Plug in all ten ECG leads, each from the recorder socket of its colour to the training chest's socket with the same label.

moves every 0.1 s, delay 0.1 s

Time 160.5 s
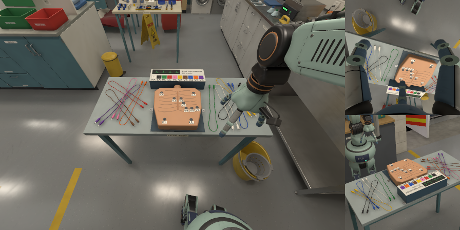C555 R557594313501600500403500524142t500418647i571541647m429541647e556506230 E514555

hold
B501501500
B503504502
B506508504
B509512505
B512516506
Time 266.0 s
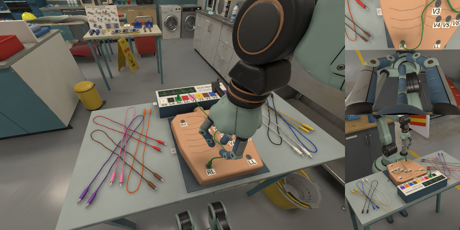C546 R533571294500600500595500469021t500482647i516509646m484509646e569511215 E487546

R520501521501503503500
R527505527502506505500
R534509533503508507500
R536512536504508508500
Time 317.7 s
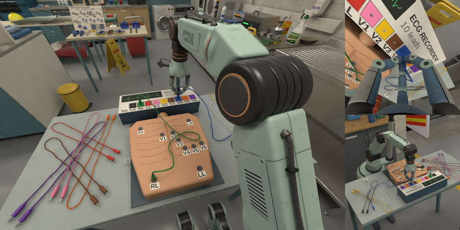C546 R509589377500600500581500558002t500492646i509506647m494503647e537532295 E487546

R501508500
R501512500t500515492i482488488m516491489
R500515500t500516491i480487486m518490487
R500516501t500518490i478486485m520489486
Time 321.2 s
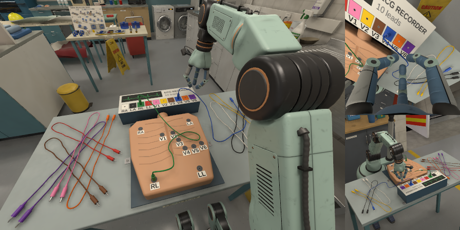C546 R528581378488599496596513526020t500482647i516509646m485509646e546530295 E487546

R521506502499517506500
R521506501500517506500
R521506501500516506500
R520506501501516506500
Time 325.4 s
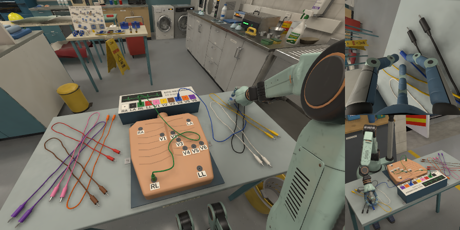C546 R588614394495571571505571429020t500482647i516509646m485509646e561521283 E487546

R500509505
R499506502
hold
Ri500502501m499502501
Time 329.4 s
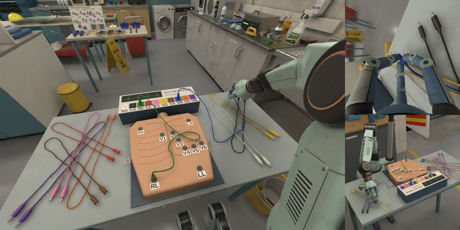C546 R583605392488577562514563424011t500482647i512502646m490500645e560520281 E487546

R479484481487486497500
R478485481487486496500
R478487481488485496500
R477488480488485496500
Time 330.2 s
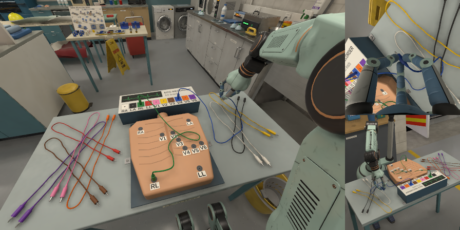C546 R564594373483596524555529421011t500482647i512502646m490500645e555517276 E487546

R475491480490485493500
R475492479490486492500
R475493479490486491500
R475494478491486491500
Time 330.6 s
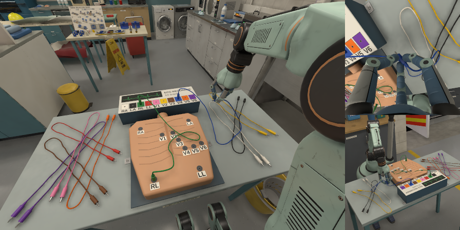C546 R553591364492599507573511432011t500482647i512502646m490500645e552516274 E487546

R475494479492486491500
R475494478492486490500
R474494478492486489500
R474495478493486489500
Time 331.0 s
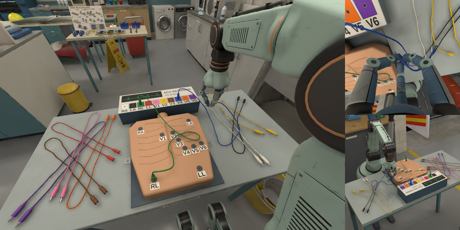C546 R543588354507600495586491449011t500482647i512502646m490500645e549515272 E487546

R475496478494486489500
R475496478494487489500
R474496477494486489500
R474496477495486489500
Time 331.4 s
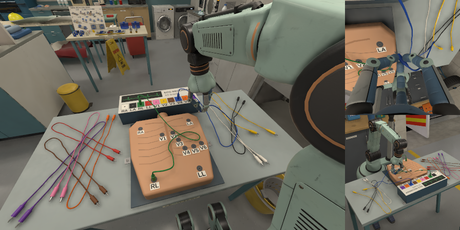C546 R532586344526596490591472470011t500482647i512502646m490500645e546515270 E487546

R475496477497487488500
R475497477497487488500
R474498477497486488500
R474498477498486488500
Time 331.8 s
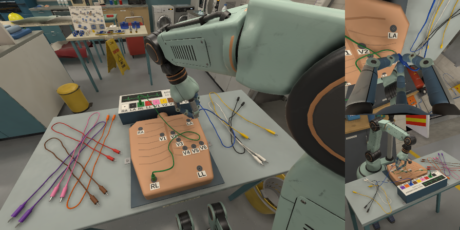C546 R521584334545589493589455490011t500482647i512502646m490500645e542515268 E487546

R475498476499486487500
R475499476499487487500
R476500477500487488500
R478501479501488489500
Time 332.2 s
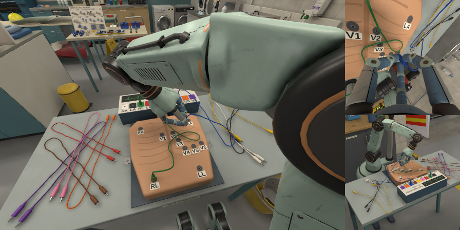C546 R511583324562579503578438508011t500482647i512502646m490500645e537515267 E487546

R481501481501490490500
R484502485500493493500
R489502490500496497500
R493502493500498499500
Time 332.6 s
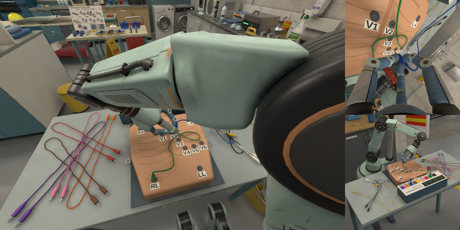C546 R503584317570570514568429517011t500482647i512502646m490500645e532516266 E487546

R496503496
hold
hold
hold
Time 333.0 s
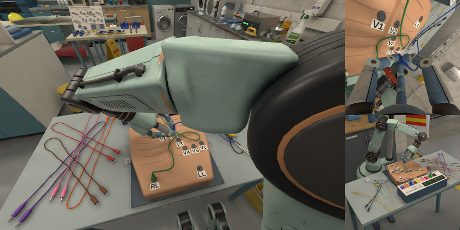C546 R502584316570570514568429518011t500482647i512502646m490500645e531516266 E487546

hold
hold
R502506498500500499500
R505512497501500499500
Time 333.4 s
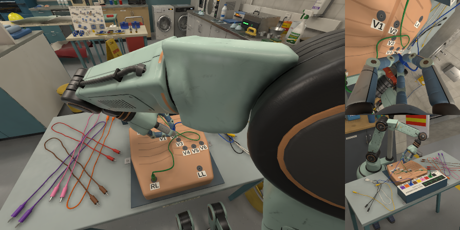C546 R502585316570570514568429518011t500482647i512502646m490500645e531516266 E487546

R509517495501500499500
R512518494501500499500
R513514494
R512509495
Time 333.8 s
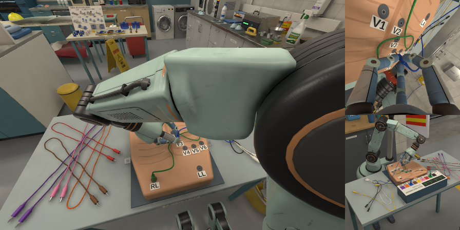C546 R506592313571568515566427517011t500482647i512502646m490500645e532516266 E487546

R510504497
R507501498
hold
hold
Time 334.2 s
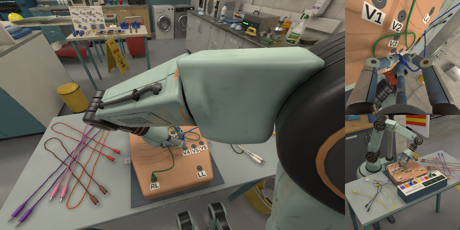C546 R510593312571568515566427517011t500482647i512502646m490500645e534515265 E487546

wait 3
R501501499500500502500
R502502499500500503500
R502502499500500503500
R502503500
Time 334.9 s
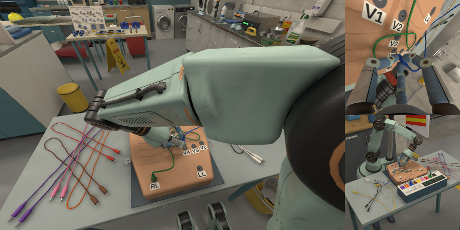C546 R510594312570570515568429517011t500482647i512502646m490500645e536514264 E487546

R502503500
R503503499
R503502499
R503502499
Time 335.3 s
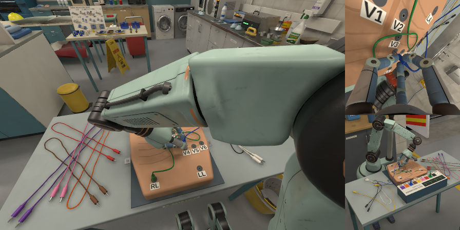C546 R511595312569571515569430517011t500482647i512502646m490500645e537514264 E487546

R503502499
R502502499
R501503500
R500504500
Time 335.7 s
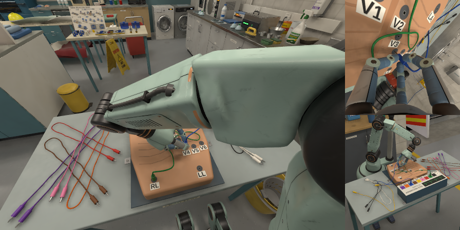C546 R512596311569571515569430517011t500482647i512502646m490500645e537514263 E487546

R499504500
R499504500
R499505500
R500505500
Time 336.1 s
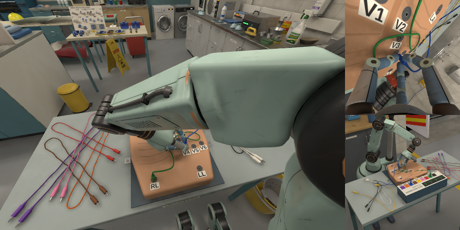C546 R512598311569571515569430517011t500482647i512502646m490500645e537514264 E487546

R500504500
hold
hold
hold
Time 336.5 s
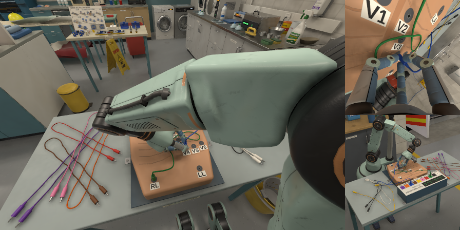C546 R512599311569571515569430517011t500482647i511503646m490501645e536514264 E487546

hold
R500502500500500501500i491498496m508499497
R501501500499500502500i499500500m501500500
R502500500498500506500t500498500i502501500m498501500
R502499500498500510500t500495500i503502500m497502500
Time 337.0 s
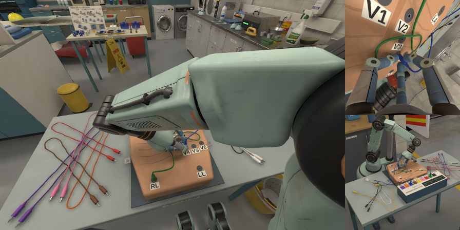C546 R512599311567573515571432518012t500482647i513504647m489501646e537514264 E487546

R503497500497501514500t500497500m497502499
R504495500496500517500t500499500i502501500
R504495500496500518500t500501500i503503500m496503500
R504495500496500518500i503503500m497505501
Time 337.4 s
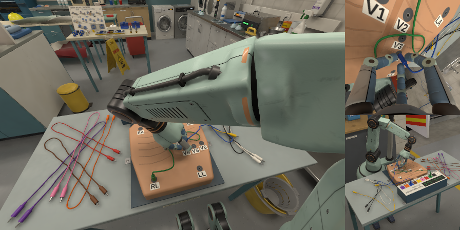C546 R513598311549586511584449520019t500479647i515505647m486503645e546511259 E487546

R503495501497500518500t500501500i502504500m498505501
R503496500497501518500m499504501
R504496500496501518500i500502500
R504496500496500517500
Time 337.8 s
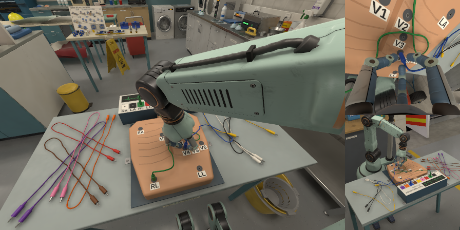C546 R513596311525597505594475522023t500480647i518509647m483509646e556509250 E487546

R503496501497500515500
R502497500497500513500m500501500
R502498500498500509500
R501499501499500505500
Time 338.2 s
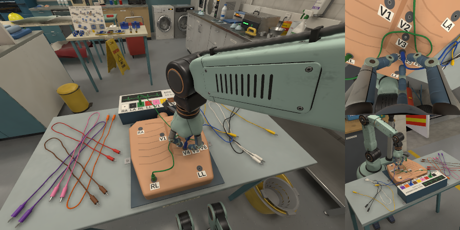C546 R514595311504600501597496523024t500480647i517510647m483509646e559508243 E487546

R500499500500500503500
R500499500500500501500
hold
hold
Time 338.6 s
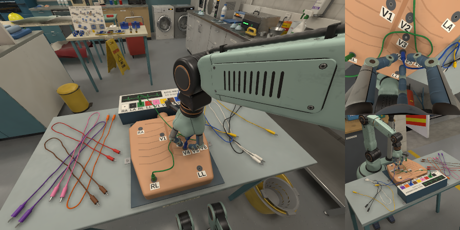C546 R514594311500600500597500523024t500480647i517510647m483510646e560508241 E487546

R501501500t500505500i495498500m504498500
R502501500
Rt500505500i495497500m504498500
Rt500505500i495497500m504497500
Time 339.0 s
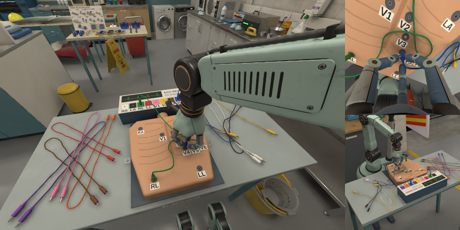C546 R515595311500600500597500523016t500484647i514508647m486508646e560508241 E487546

Rt500505500i495497500m504497500
Rt500505500i495497500m504497500
Rt500505500m504498500
R499501500t500500499i500499499m504498500
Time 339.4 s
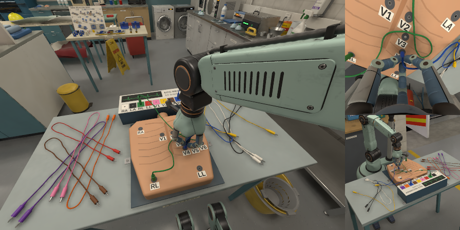C546 R515595311500600500597500523006t500489647i509506648m490505647e560508241 E487546

R499504500m504498500
R499508501t500501499i498498499
R499510501t500508497i491494496m506497496
R499512500
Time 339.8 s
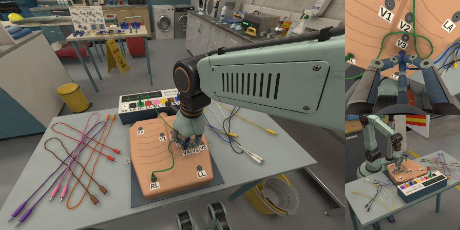C546 R514596311500600500597500523004t500489646i510506647m493504647e559508241 E487546

R500511499m505497496
R501511499m506496496
hold
hold
R500506500
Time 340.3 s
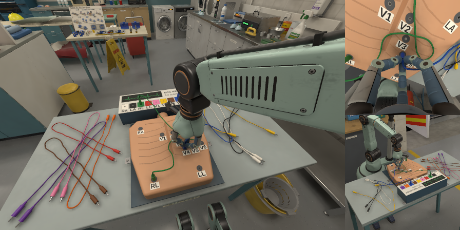C546 R514597311500600501597500523003t500490646i509506647m493504646e559508242 E487546

R500502500
R501499500
R501498500
R500498500i491494495m506497497
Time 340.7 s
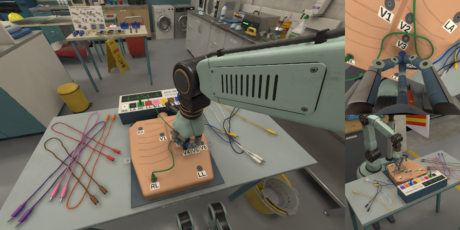C546 R514596311500600500597500523003t500490647i509506647m494503645e559508241 E487546

Rt500508496i490494494m507497496
Rt500509496i489493494m508496496
Rt500510496i488492493m509495495
Rt500511495i487492492m510495494
Rt500511494i486491491m511494493
Rt500512493i485490490m512493492
R501498500t500513493i484490489m513492491
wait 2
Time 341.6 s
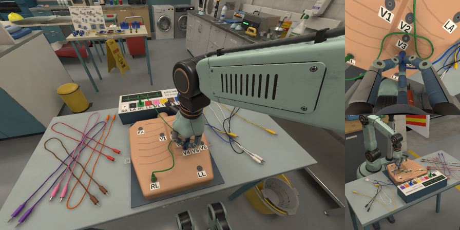C546 R514596311500600500597500523001t500491647i508506647m494503646e559508241 E487546

Rt500513493i484489489
Rt500508495i489492492m508496494
Rt500498498i500498497m498501499
Rt500492500i507503499m491505501
Rt500492500i508504500m490506501
Rt500493501i508504501
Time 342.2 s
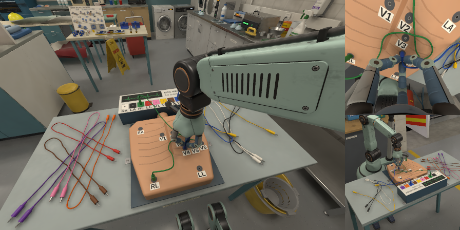C546 R514596311500600500597500523010t500486646i511507646m490506645e559508241 E487546

Rt500497500i504502501m496502501
Ri501500500m499501501
Rt500501500
R500497500
R500493500
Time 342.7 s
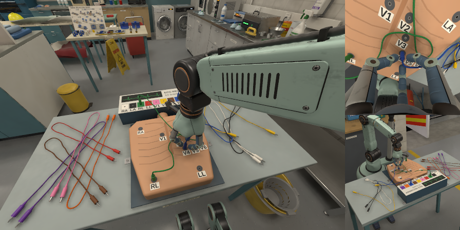C546 R514596311500600500597500523021t500482647i516509647m484509647e559508241 E487546

R500487500
R499479500
R499469500
R500462500
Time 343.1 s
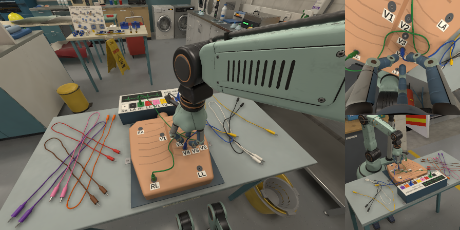C546 R514588311500600500597500523020t500482647i516509646m484509647e560508240 E487546

R500464500
R500469500
R500478500
R500485500
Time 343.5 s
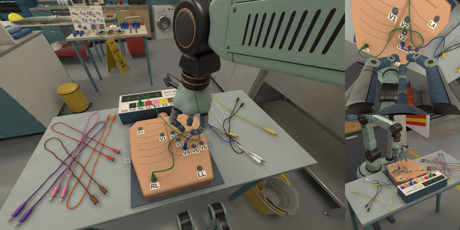C546 R514573311500600500597500523020t500482647i516509646m484509647e562508238 E487546

R500493500
hold
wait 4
R500501500
hold
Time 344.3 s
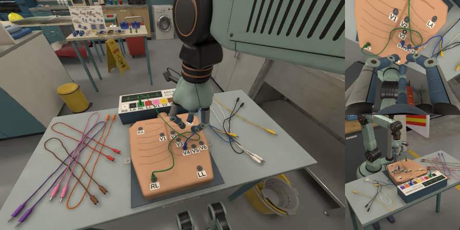C546 R514571311500600500597500523020t500482647i516509646m484509647e562508238 E487546

hold
hold
B500501500
B500504500
B500509500
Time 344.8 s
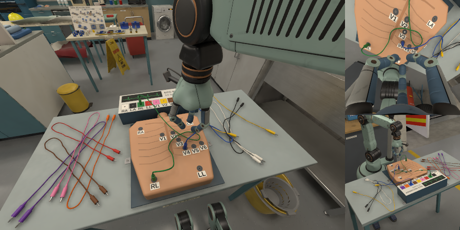C546 R514571311500600500597500523020t500482647i516509646m484509647e562508238 E487546

B500514500
B500519500
B500523500
B500527500
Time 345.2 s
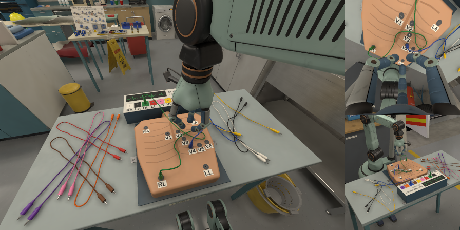C546 R514571311500600500597500523020t500482647i516509646m484509647e563508239 E487546

B500531500
B500533500
B500535499
B500536499
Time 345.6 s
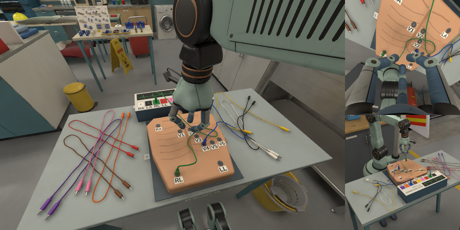C546 R514571311500600500597500523020t500482647i516509646m484509647e564508239 E487546

B500536500
B500537500
B501537500
B501535500
